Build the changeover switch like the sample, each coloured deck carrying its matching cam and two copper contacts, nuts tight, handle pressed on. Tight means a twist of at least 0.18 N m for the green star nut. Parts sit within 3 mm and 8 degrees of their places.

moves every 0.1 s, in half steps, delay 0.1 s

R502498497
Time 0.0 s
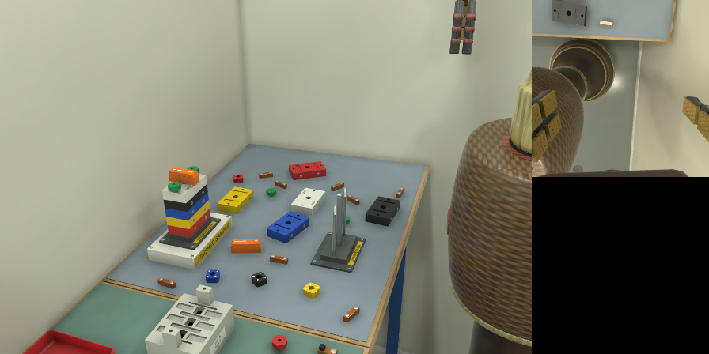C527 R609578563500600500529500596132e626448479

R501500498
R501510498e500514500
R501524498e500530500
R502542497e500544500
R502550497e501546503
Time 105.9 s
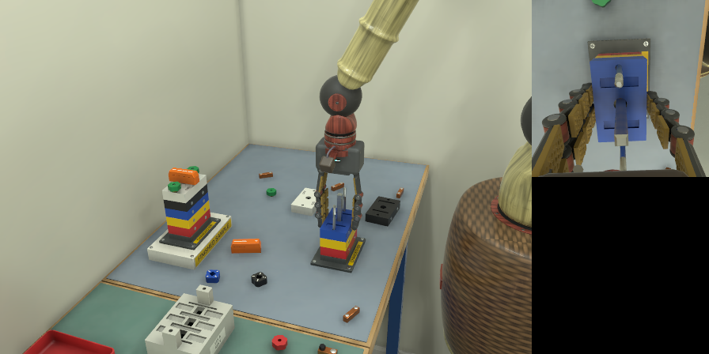C527 R532653498500600500593500463060e589497482

R503498499
R503498499
hold
hold
R503474502
R503446502
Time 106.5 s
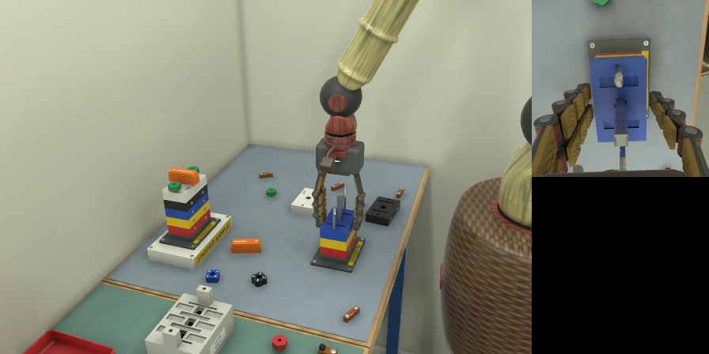C527 R532653497500600500593500463067e589497482

R502410501
R502394501500500500478
R491396499500502500500
R477416495501504498500
R445446486499508497500
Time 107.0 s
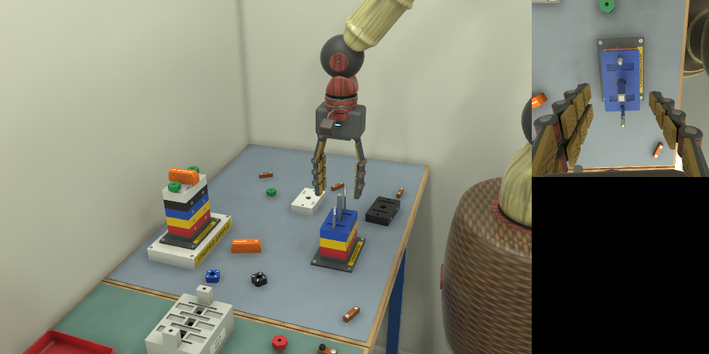C527 R531630497499600500592501461067e604488477

R414474478499512497500
R388504471498518499500
R377524466499524502500
R375540465499528502500
R378548464501532503500
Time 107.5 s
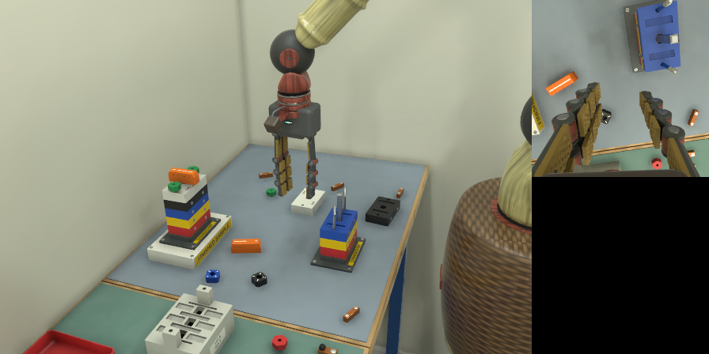C527 R507630490501600500586499449045e589492478

R380556465500532504500
R381560466500532504500
R385568468498528503500
R391574470500526504500
R406576475500518504500
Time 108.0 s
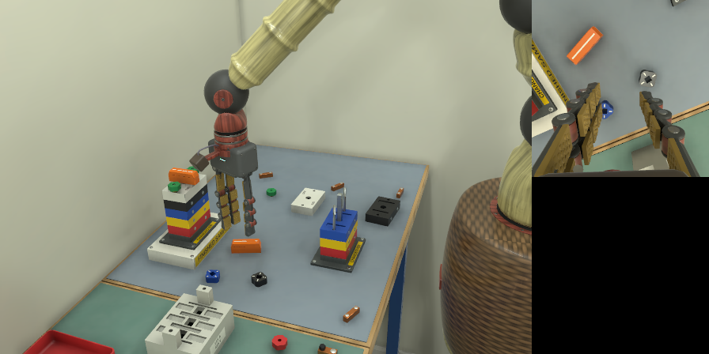C527 R474648481502600500568499427045e555512476

R426570481500514504500
R457556489
R482542495
R498520499
R503506502
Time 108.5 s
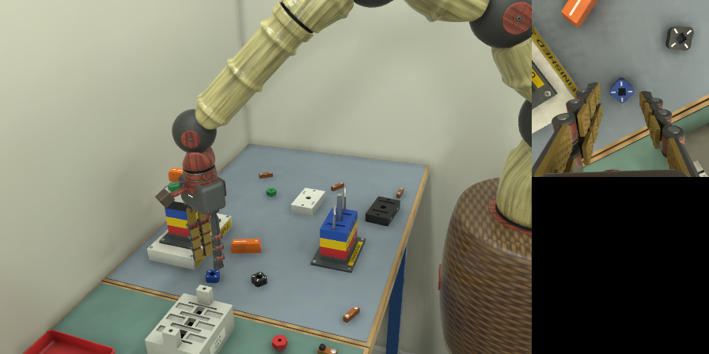C527 R463661477501600500564500423045e545523475

hold
hold
hold
R501512498
R502524497
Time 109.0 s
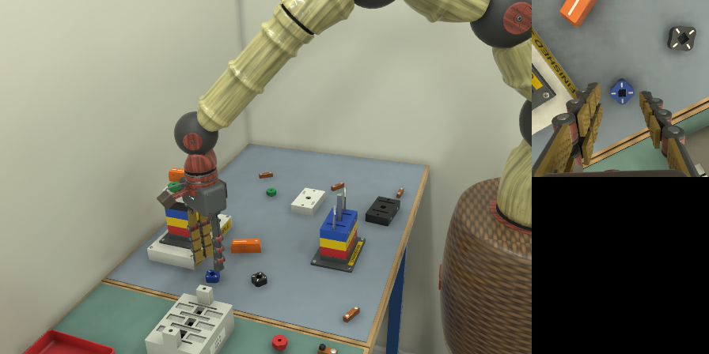C527 R463662478500600500564500423045e544524475

R505532496
R503526499500500500483
R504522500
R503516502
hold
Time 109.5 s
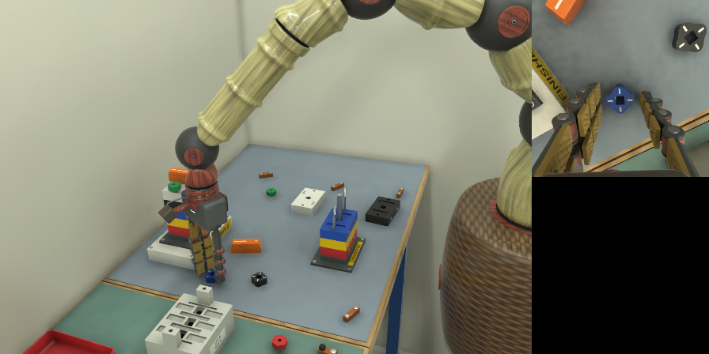C527 R463670477500600500564500423044e541528475

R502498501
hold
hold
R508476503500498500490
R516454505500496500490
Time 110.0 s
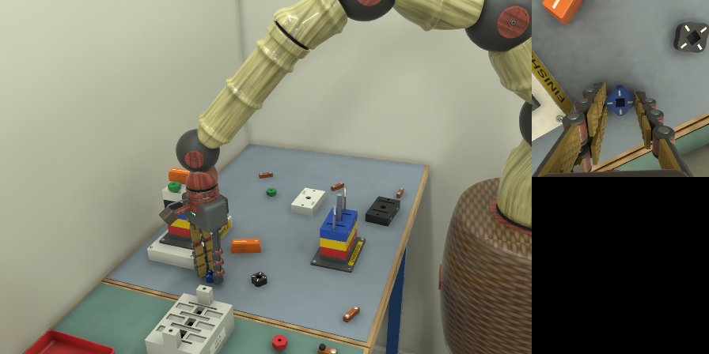C527 R463670477500600500564500423032e541529475

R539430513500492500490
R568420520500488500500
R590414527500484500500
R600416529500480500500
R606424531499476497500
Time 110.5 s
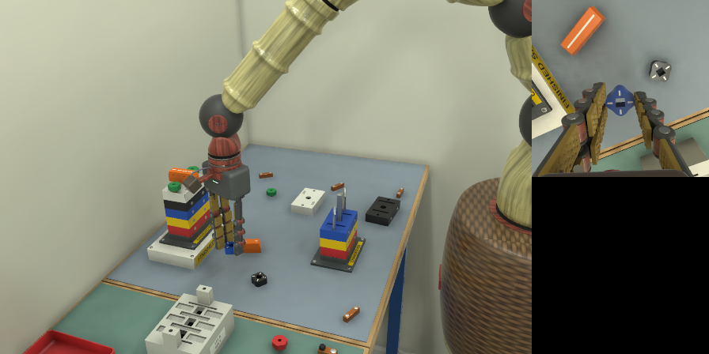C527 R479651482498600500572501431033e559510477

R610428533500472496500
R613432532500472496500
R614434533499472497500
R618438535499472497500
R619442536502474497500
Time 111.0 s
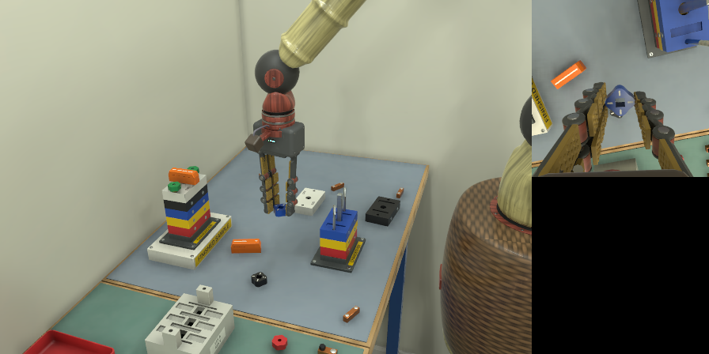C527 R507634490499600499586501450031e585494478

R618450535502480497500
R611460531502484497500
R590480527499488497500
R565500521
R537518512
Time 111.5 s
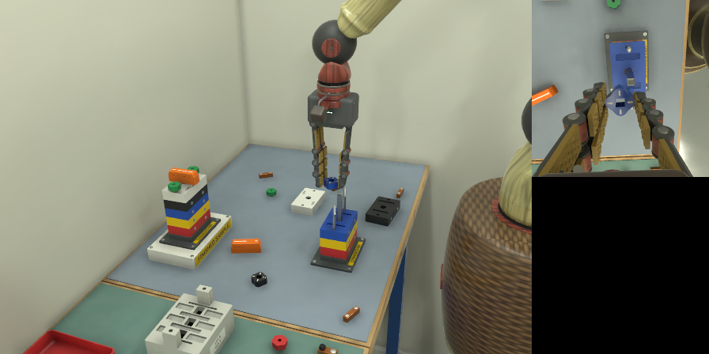C527 R531627497499600500592501461031e606488477

R516524505
R506516502
hold
hold
hold
